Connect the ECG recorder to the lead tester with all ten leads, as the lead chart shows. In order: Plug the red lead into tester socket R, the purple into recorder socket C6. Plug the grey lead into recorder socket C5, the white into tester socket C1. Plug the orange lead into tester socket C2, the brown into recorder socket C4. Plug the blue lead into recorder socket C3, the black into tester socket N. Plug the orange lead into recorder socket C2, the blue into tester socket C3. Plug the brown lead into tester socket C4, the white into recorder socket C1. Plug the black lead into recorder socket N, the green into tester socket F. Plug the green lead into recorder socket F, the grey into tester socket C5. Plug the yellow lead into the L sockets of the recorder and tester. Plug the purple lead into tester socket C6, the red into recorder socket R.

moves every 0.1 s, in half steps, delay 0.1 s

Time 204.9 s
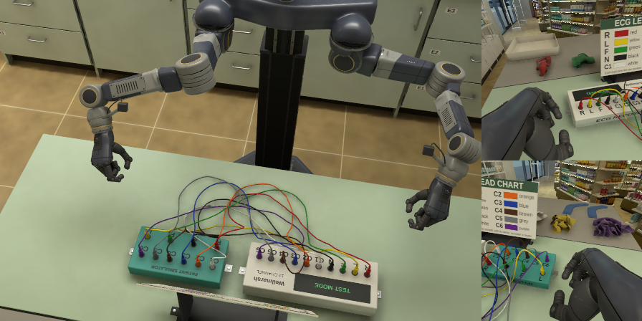C553 R422808471550585483469499405010t518529606i518565608m506543574r490540566l479539559e474744509 L618807437447585502503500600009t517471606i518436607m507456574r490460566l478461559e657777539

hold
hold
R498498503
hold
hold
hold
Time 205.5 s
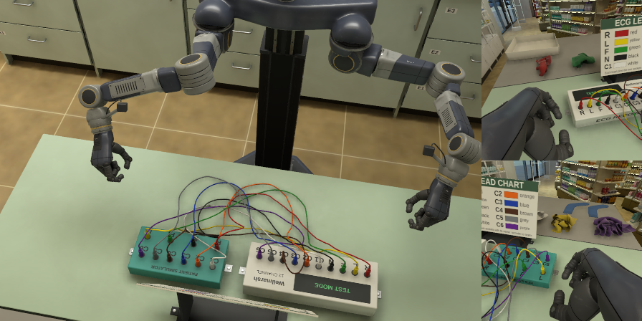C553 R422808471550585484470500405010t518529606i518565608m506543574r490540566l479539559e474745509 L618808437447585502503500600009t517471606i518436607m507456574r490460566l478461559e657777539

hold
hold
hold
hold
hold
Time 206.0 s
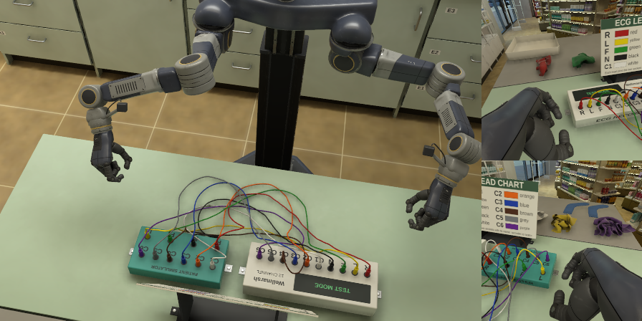C553 R422808471550585484470500405010t518529606i518565608m506543574r490540566l479539559e474745509 L618808437447585502503500600009t517471606i518436607m507456574r490460566l478461559e657777539

done
